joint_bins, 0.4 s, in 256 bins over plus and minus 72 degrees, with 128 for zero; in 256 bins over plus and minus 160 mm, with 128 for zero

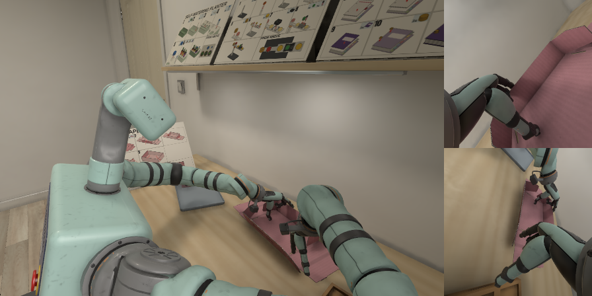R joints 81 78 -54 117 116 -84 25, 497 -205 844, -13 -23 -97, 52 82 -26, 61, tips 13 -11 103, 13 89 104, 5 36 63. L joints 78 39 -59 93 38 -66 79, 677 25 789, 36 -12 -93, -88 30 -38, 58, tips 14 8 102, 13 -89 103, 5 -36 63. Torso joints 112. Base. Camera 74 -505 1314, 51 79 -32, 84 -55 -2

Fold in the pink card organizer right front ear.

123 121 128 113 127 130 107 190 128 128 128 128 128 128 128 128 128 128 128 128 128 128 128 128 177 128 128 128 128 128 128 128 128 128 128 128 128 128
